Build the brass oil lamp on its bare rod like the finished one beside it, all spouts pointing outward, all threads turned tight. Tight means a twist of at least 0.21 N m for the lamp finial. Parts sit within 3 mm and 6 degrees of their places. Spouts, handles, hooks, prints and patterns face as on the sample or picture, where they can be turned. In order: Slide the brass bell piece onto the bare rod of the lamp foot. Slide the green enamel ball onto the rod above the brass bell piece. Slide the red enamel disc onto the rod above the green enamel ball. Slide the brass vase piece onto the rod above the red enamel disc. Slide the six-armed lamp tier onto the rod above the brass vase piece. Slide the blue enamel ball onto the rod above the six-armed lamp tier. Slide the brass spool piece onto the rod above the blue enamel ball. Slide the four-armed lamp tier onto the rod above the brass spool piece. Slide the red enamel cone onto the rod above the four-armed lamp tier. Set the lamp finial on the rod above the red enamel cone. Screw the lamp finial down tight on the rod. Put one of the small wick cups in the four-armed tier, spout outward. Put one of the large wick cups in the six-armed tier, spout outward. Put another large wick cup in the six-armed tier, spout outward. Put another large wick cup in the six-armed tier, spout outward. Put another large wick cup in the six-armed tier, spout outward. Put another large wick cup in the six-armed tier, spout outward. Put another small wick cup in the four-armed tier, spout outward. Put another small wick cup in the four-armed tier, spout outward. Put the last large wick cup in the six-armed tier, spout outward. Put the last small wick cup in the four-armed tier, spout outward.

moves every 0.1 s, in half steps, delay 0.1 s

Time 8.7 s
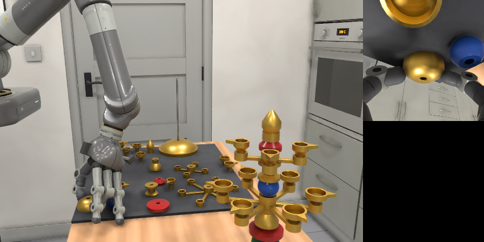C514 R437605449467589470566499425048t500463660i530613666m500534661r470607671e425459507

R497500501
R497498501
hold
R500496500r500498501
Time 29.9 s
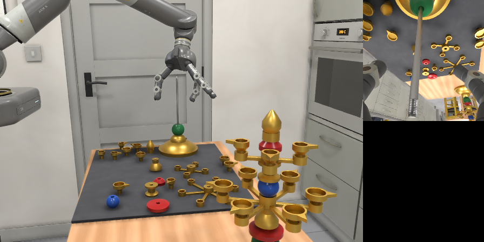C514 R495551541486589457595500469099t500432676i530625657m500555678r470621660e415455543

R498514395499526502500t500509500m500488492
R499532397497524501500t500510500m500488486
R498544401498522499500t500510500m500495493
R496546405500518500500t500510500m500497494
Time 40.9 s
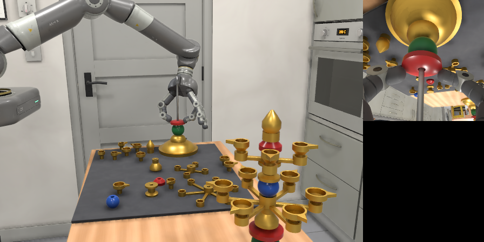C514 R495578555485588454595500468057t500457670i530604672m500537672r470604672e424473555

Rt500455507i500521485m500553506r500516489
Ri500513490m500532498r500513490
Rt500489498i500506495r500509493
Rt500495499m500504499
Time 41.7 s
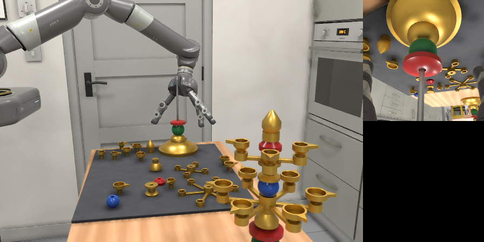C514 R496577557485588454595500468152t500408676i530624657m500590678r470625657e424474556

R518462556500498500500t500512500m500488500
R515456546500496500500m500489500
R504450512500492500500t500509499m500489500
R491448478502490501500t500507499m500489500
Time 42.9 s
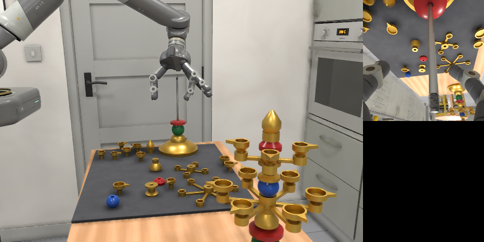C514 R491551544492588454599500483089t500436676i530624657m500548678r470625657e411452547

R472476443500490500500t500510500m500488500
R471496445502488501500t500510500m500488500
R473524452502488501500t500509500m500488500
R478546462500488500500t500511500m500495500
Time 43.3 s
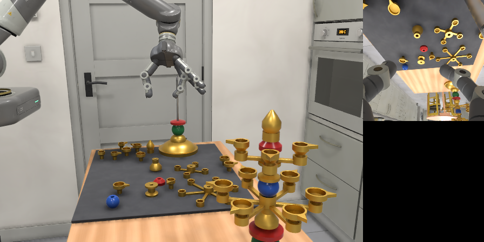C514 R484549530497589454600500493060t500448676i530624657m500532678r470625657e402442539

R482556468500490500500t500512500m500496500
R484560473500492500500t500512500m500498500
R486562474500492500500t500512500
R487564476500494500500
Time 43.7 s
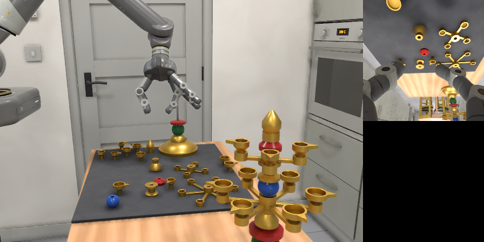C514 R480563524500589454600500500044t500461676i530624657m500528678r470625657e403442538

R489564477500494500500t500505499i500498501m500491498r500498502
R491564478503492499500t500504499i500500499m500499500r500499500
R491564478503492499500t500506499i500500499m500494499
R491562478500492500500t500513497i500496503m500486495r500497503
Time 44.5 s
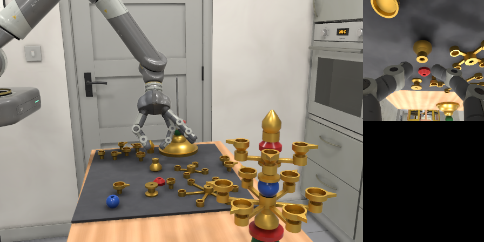C514 R477589514504589455599500510032t500471676i530624657m500525678r470623658e413450538

R499512496500498500500e506504496
hold
hold
hold
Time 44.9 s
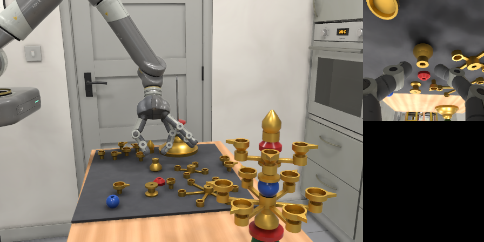C514 R477591514505589455599500511034t500470676i530625657m500527678r470625657e414451538

R501512492
R501526485t500504500m500496500
R502530484t500505500m500495500
R503526486t500505500m500495500
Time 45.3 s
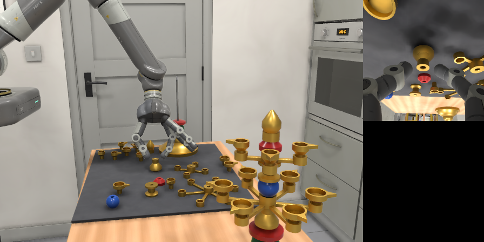C514 R477595511505589455599500511029t500473676i530625657m500524678r470625657e416454538

R501514492t500505500m500495500
R499504497t500505500m500495500
Rt500505500m500495500
Rt500499500m500495500
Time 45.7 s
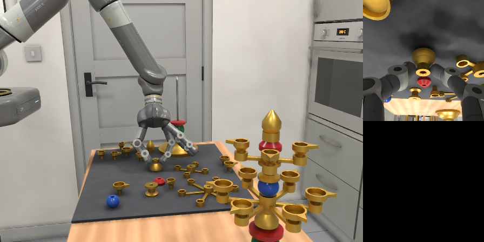C514 R477597510505589455599500511019t500478676i530625657m500519679r470625657e418455538

Rt500502499i500499501m500495498r500499501
Rt500507497i500496503m500489495r500495505
R499498502t500512495i500492507m500484493r500493506
R499484508t500513496i500493506r500493506
R501466515500498500500t500512496i500492506m500485494r500492506
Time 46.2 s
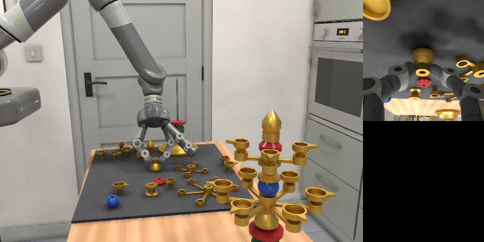C514 R477597511505589455599500511016t500478675i530620661m500517677r470619662e417454538

R502440524500496500500i500492506r500492506
R505418534500494500500i500492506m500484494r500492506
R512406538500494500500i500492505r500492505
R516404538500496500500i500495503r500492505
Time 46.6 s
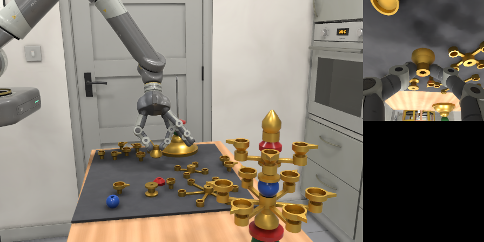C514 R478582517507589455599500515016t500479675i530611668m500517678r470610668e408445537

R519404537500496500500
R521404535500496500500i500496502r500494503
R521402535499496502500i500495503
R523404536i500495503r500496502
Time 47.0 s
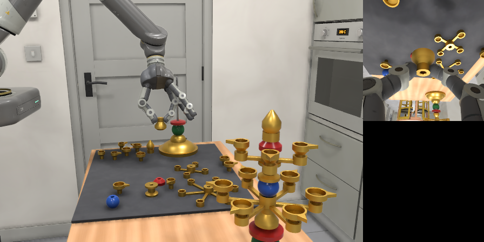C514 R482561525509589456598499518016t500479675i530604672m500517678r470602673e400439535

R524406539500498500500i500496502r500496502
R523406542
R521408548497502501500
R519414554497504501500i500498501r500497501
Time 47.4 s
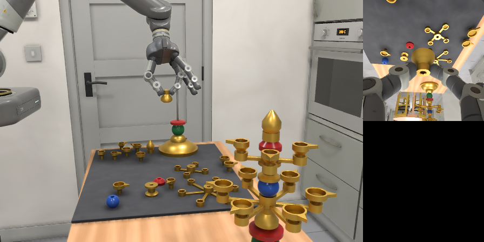C514 R487540534509589456598499519016t500479675i530599675m500517678r470598675e396437536

R516424566500508500500
R515432576500510500500
R521440578
R525454571500498500500
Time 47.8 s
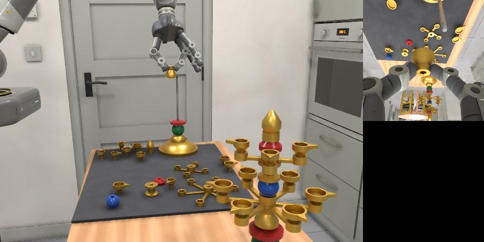C514 R491523549507589456599500514016t500479675i530598675m500517678r470595676e399441542

R519486547500492500500
R511512521498490499500
R506514507500494500500
R502506501
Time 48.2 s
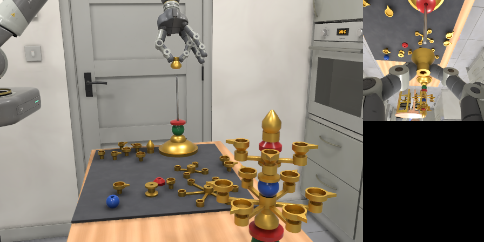C514 R495521558509589455598500519016t500479675i530598675m500517678r470595676e402444546

hold
hold
hold
hold
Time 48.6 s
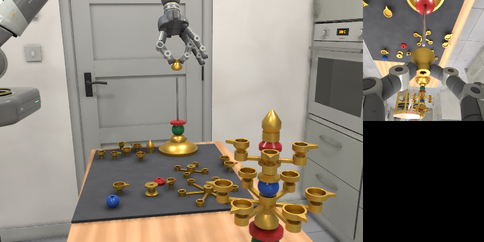C514 R495521558509589456598500519016t500479675i530598675m500517678r470595676e401444546

R500514500
R499526497
R501528498
R500522500
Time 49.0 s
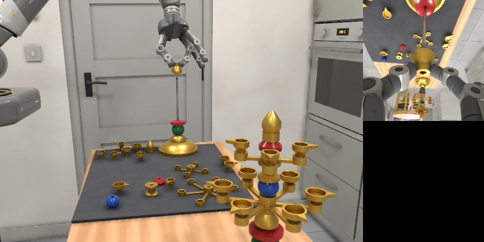C514 R495526558509589456598500519016t500479675i530598675m500517678r470595676e402444546

R498522499
R498530499
R500548500
R500568500
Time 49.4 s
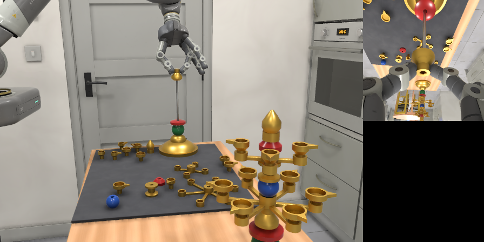C514 R495533558509589456598500519016t500479675i530598675m500517678r470595676e404446546

R500584500
R500592500
R498596499
R498592499
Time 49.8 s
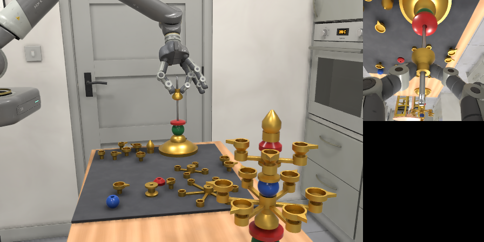C514 R495554558508589456598500519016t500479675i530598675m500518678r470595676e408451549

R500574500
R500554500
R498534499
R498518499
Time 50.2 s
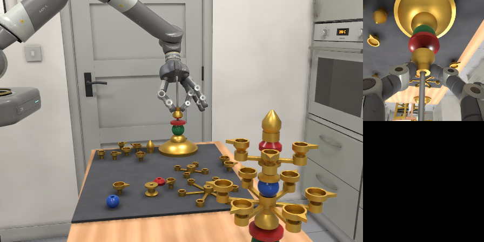C514 R495567558508589456598500519016t500479675i530598675m500518678r470595676e412456551

R500506500
hold
hold
R500500500t500508497i500499500m500488495
Rt500503499m500496498
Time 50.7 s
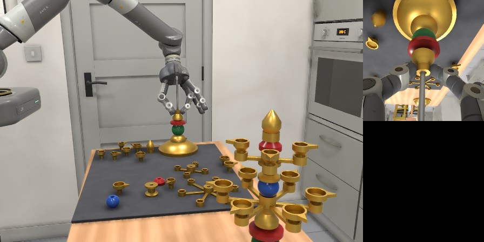C514 R495568558509589456598500519016t500479675i530598675m500518678r470595676e412456551

Rt500499500i500501500m500501500
Rt500498500i500501500m500502500
Rt500497500m500503500
Rt500496500m500504500
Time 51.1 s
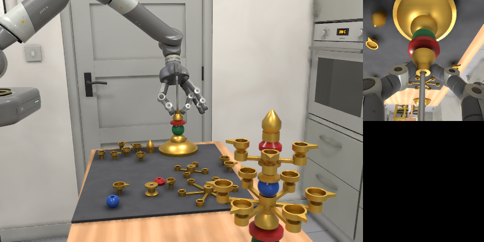C514 R495568558509589456598500519020t500477676i530598675m500520678r470595676e412456551

Rt500494500i500513492m500506500r500515492
Rt500496500i500519488r500520489
Ri500520487r500522486
R496488511i500514490r500515489
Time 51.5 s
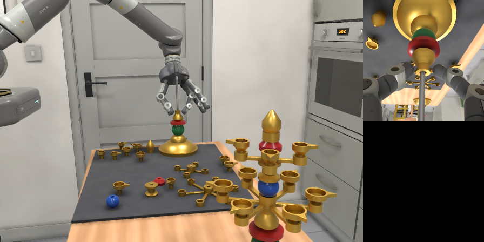C514 R495568558509589456598500519031t500472676i530612667m500526678r470611668e412456551

R494474528t500496500i500508493m500504500r500510492
R490460552498498499500i500505496r500506495
R485450571i500504496
R487430559502498501500
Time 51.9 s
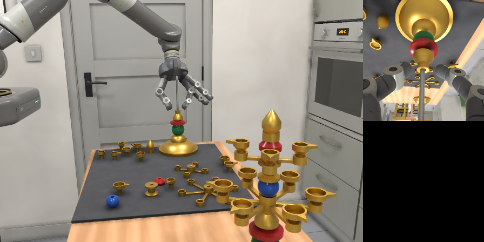C514 R493561566509589456598500520037t500469676i530621661m500529678r470623658e409455555

R493412530504496501500i500505496r500501499
R501402492504494501500
R507404462502494501500i500503497
R511414442502492501500
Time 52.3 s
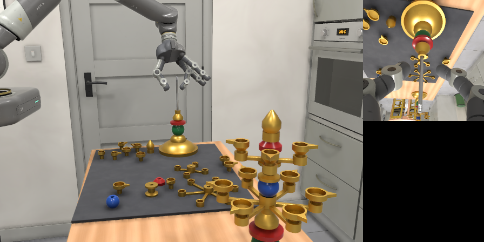C514 R493542570511590458597499524039t500468676i530625657m500530678r470624657e404448551

R513422428502492501500
R518436417501490503500
R520452409503486503500
R520484405504482501500
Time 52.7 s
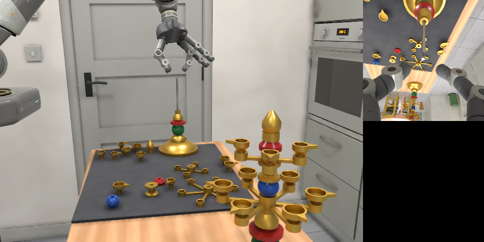C514 R496526554513591461595500531039t500468676i530625657m500530678r470624657e399440540

R520514403504480501500
R519540407502482501500
R521558414502484501500
R518566417502486501500
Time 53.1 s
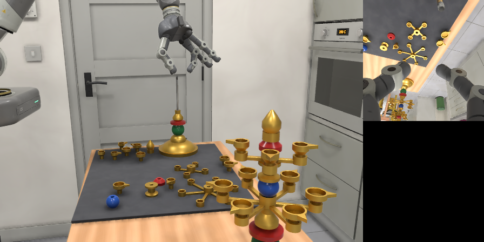C514 R500531533517592465590500545039t500468676i530625657m500530678r470624657e398437531

R517566419502488501500
R516566421502490501500
R516568421502492501500
R517568419503494499500
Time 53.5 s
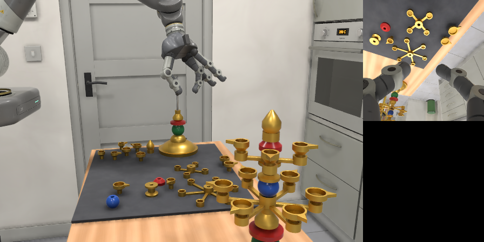C514 R504546515519593468585501552039t500468676i530625657m500530678r470624657e404439524

R514568420503494499500
R514570420500494500500
R516572423500494500500
R517572423502494501500
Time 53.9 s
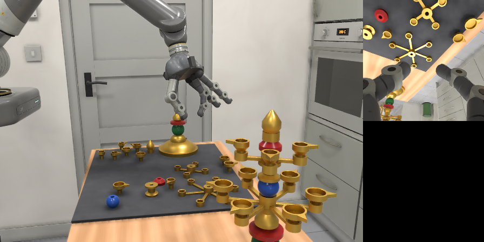C514 R507559500520593470583500556039t500468676i530625657m500530678r470624657e409443519

R517572425503494499500
R516574427501494498500
R517576432500494500500
R518578439502494501500
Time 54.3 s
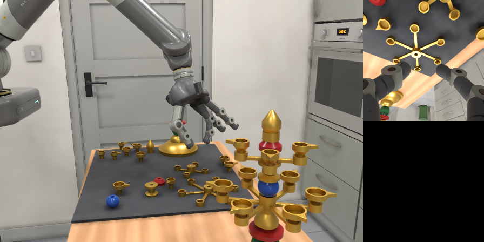C514 R511578481521594472580500560039t500468676i530625657m500530678r470624657e421454509

R518578445
R514560462501496498500
R509540480501496498500
R505520493
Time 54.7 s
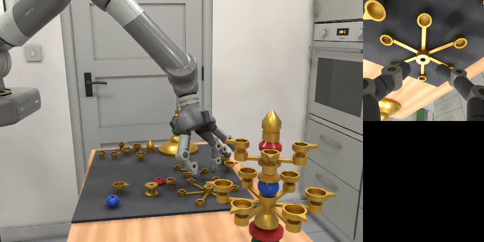C514 R515593471521594473578500562039t500468676i530625657m500530678r470624657e427463502

hold
hold
hold
hold
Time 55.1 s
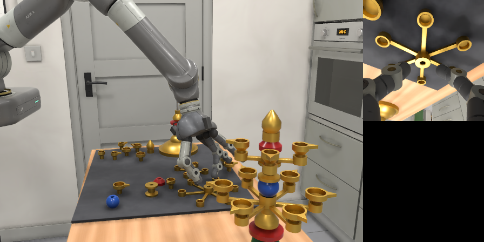C514 R515595470522594474578500563039t500468676i530625657m500530678r470624657e428464502

R504514495
R507528492t500504500m500496500
R508532490t500505500m500495500
R507528492
